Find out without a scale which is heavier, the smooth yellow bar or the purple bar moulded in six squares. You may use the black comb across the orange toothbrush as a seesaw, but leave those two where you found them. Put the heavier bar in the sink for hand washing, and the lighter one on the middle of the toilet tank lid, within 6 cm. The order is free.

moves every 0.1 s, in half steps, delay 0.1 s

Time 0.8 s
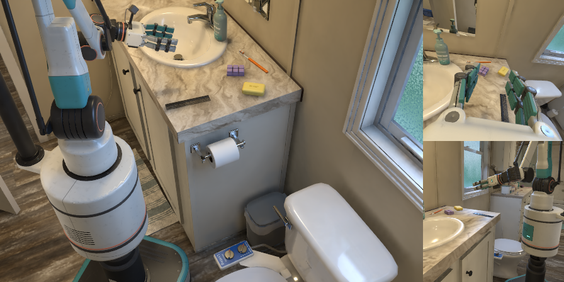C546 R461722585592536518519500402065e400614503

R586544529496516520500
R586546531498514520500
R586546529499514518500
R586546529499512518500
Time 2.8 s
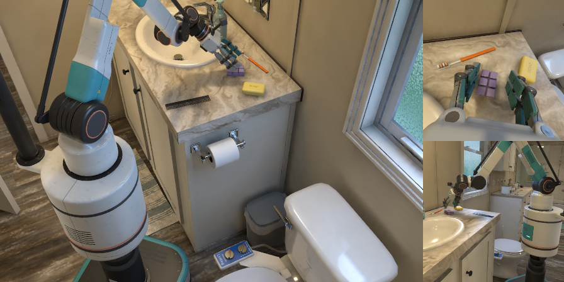C546 R515760605570571496495500400065e431636537

R504526500502500498500
R502520498
R500514498
R500508498
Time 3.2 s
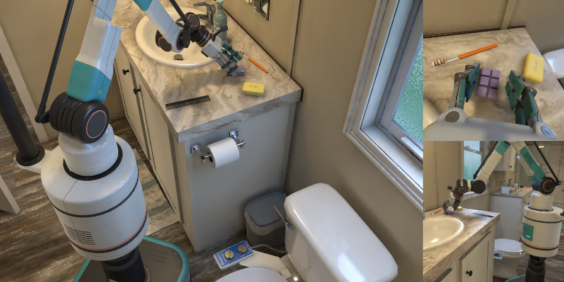C546 R516765605571570497495501400065e433638540

hold
hold
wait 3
R498494498
hold
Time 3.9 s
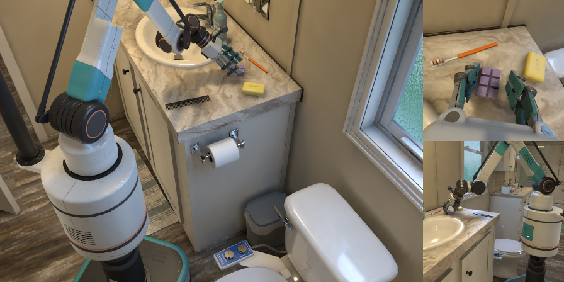C546 R516766605571571497495501400065e433639540

hold
hold
R500498498500500500474
hold
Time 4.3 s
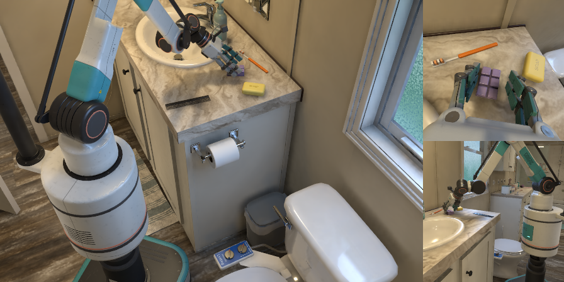C546 R516765605571571497495501400065e433639540

hold
R498496498
hold
hold
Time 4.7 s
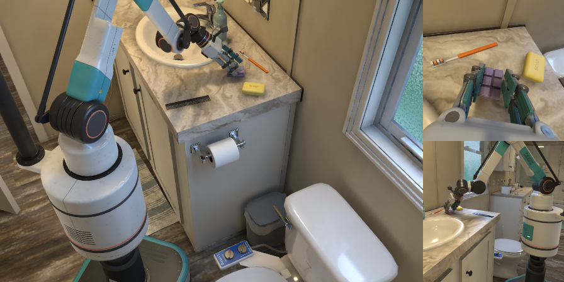C546 R516765605571571497495501400044e433639540

R500496498500500498493
R504490496499500492504
R510480497499502486500
R518464495500502478500
R527448492498502472500
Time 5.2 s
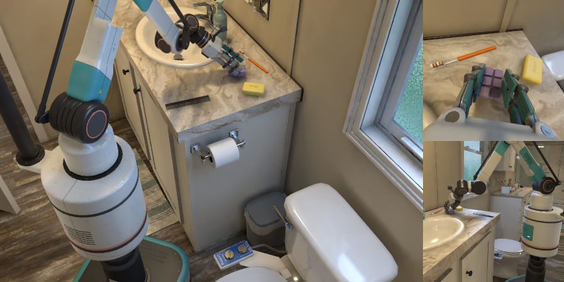C546 R517763604576565496494500400044e433639541

R531438490498502468500
R533436490498500468500
R531442492498500470500
R525454494498498474500
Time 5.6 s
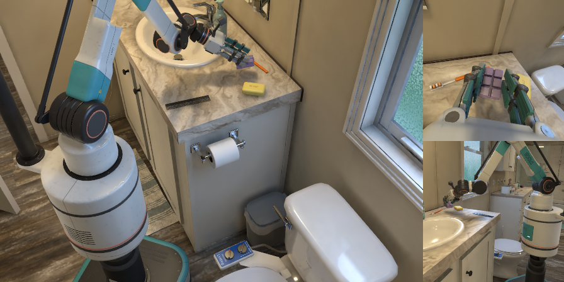C546 R524750603589546495494500400044e432638540

R514470495498498480500
R508482497497498488500
R502490498498498494500
hold
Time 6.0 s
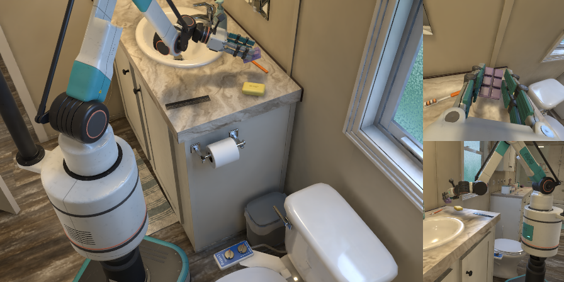C546 R528745602594535495495499400044e433639541

hold
hold
R500510498
R500520498
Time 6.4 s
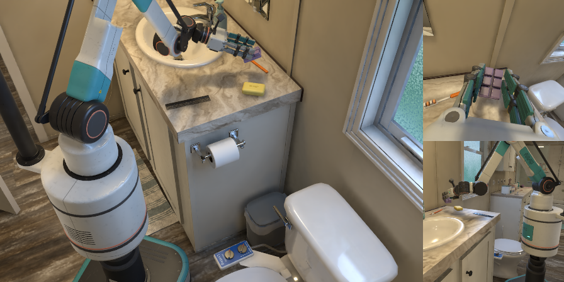C546 R527744602594534495495499400044e433639541

R500514498
R498504498
R498498498
hold
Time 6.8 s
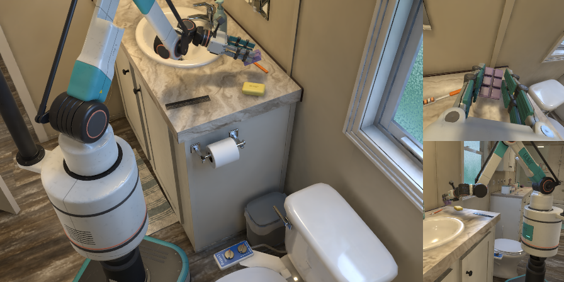C546 R528748602594534495495499400044e434641543

R500494498
R498484498
R498476498
R498480498
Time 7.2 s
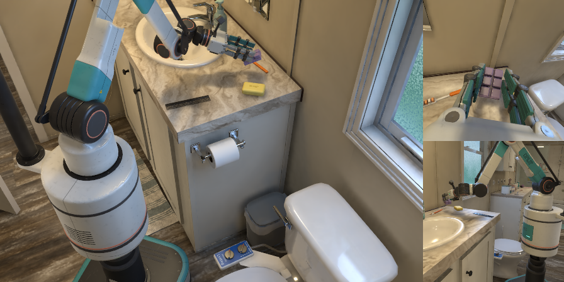C546 R528746602594534495495499400044e433639541

hold
hold
hold
R500510498
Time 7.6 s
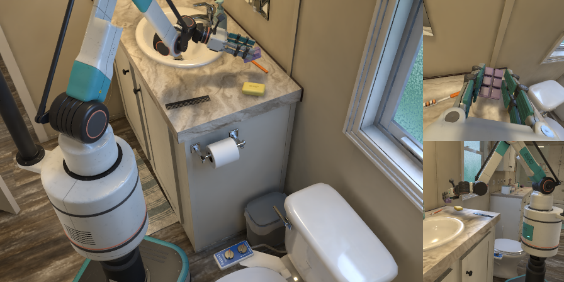C546 R528745602594534495495499400044e433639541

R500520498
R500514500
R498502498
hold
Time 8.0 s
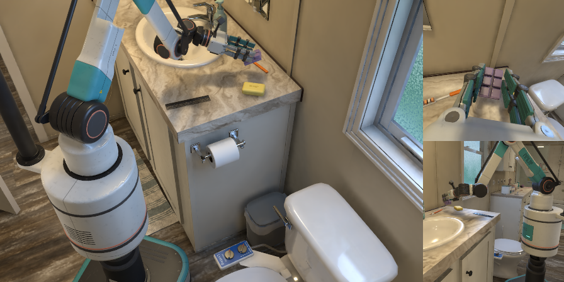C546 R528748602594534496495499400044e434641543

hold
R500484498
R500474500
R498480498
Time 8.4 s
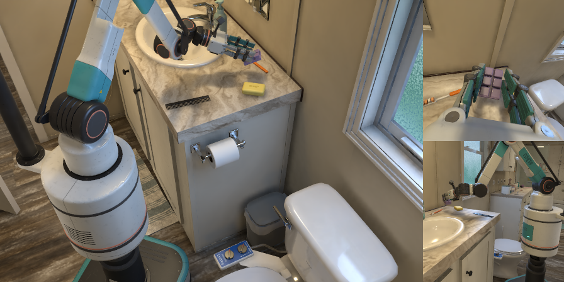C546 R528746602594534495495499400044e433639541

hold
hold
hold
R498510498
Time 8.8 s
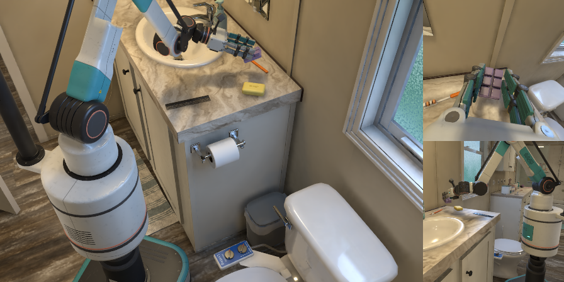C546 R528745602594534495495499400044e433639541

R498520498
R500514500
hold
hold
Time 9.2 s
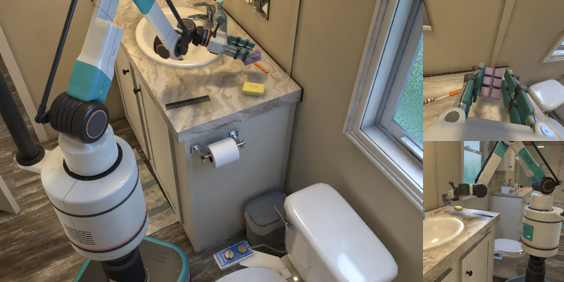C546 R528748602594534495495499400044e434641543

hold
R498484498
R498474498
R498480498
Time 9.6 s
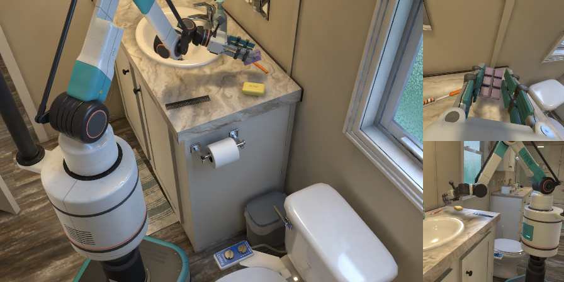C546 R528746602594534495495499400044e433639541

R500490498
hold
hold
R498510498
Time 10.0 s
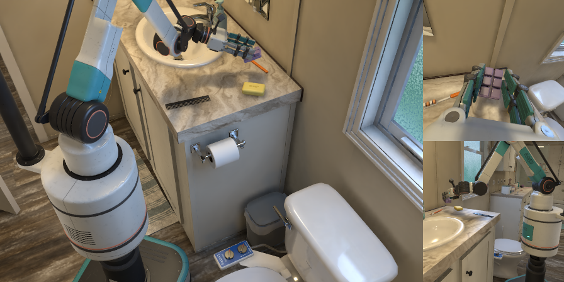C546 R528745602594534495495499400044e433639541

R498520498
R500514500
hold
hold
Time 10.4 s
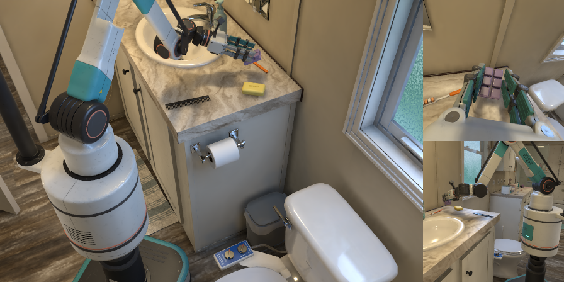C546 R528748602594534495495499400044e434641543

R498496496
hold
hold
R498484498
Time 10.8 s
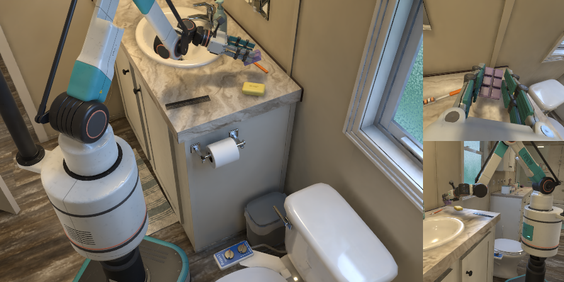C546 R528748602594534495495499400044e434641542

R498474498
R498480498
hold
hold
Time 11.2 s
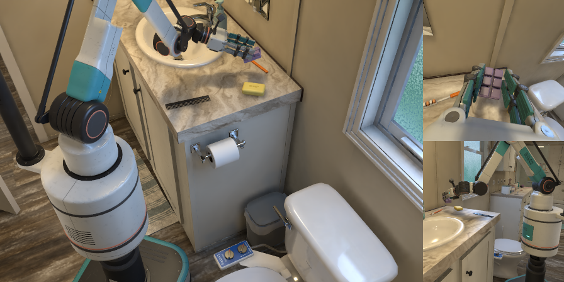C546 R528745602594534495495499400044e433639541

hold
R498508498
R498520498
R500514500
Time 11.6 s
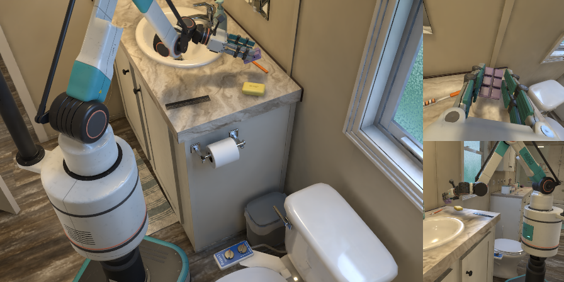C546 R527747602594534496495499400044e433641542

hold
hold
hold
R496504498502502506500
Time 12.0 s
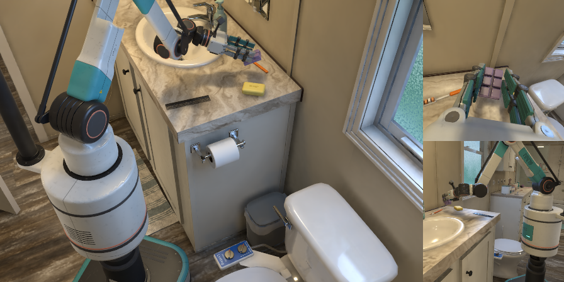C546 R528748602594534495495499400044e434641543

R494510498501502512500
R492518497501502516500
R490526497502502520500
R488534499502502524500
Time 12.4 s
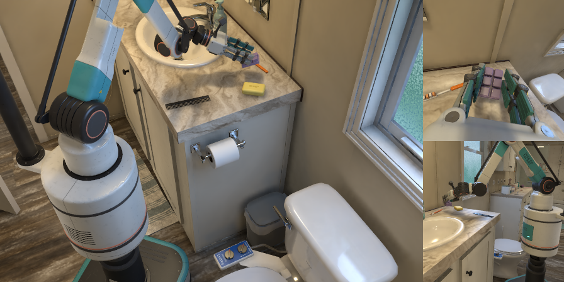C546 R526752602589545494494500400044e434640541

R486538499502502526500
R486538499502500524500
R488532499502498522500
R490526499502498520500
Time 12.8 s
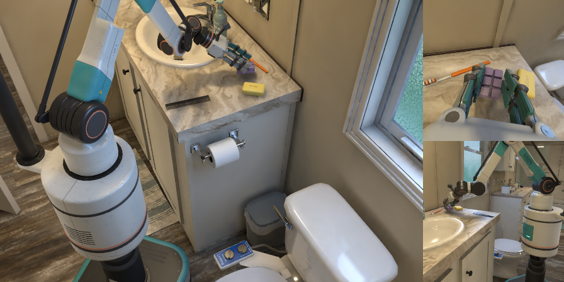C546 R523761602579561495494500400044e435640541

R492520497503498518500
R494512498501498514500
R496506500501500510500
R496502500502500506500
